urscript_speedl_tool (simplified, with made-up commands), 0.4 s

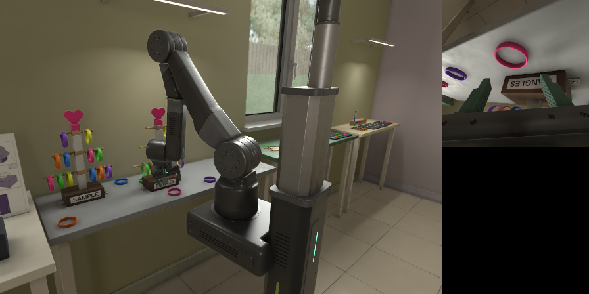R -209 458 1076, 6 79 60, -94 25 -24, 76. Base. Camera 522, 1 27 96, 100 -3 0

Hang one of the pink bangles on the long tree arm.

speedl(in_tool([0.022, -0.032, 0.017, -0.21, 0.09, 0.55]), a=5)
rq_move(79)
set_base([0.000, 0.000, 0.000])
